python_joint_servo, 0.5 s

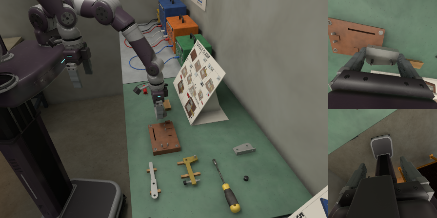R joints -33 0 27 124 0 29 34, 284 -43 341, 0 0 -100, 0 -100 0, 94. L joints -12 69 15 63 0 32 30, 532 86 100, 0 0 -100, -30 96 0, 84. Torso joints 927. Base. Camera 702 -782 758, -13 79 -59, 99 12 -6
right.servo_j([-0.583, 0.004, 0.470, 2.162, -0.003, 0.506, 0.585])
right.gripper.move(0.094)
left.servo_j([-0.215, 1.212, 0.269, 1.105, -0.001, 0.558, 0.516])
left.gripper.move(0.084)
torso.move(0.927)
base.move(0.000, 0.000, 0.000)

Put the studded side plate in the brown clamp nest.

right.servo_j([-0.583, 0.005, 0.470, 2.161, -0.002, 0.506, 0.585])
left.servo_j([-0.364, 1.358, 0.209, 0.948, 0.006, 0.623, 0.659])
left.gripper.move(0.073)
